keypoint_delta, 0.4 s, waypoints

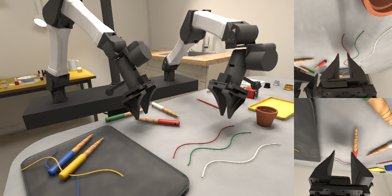R -39 256 541, 42 87 -27, 57 -1 82, 49. L 248 257 502, -39 89 -22, 49 0 -87, 24. Camera 312, -2 34 94, 100 6 0

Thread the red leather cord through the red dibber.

R524505517535495516503497532 L499503499498501505502501497
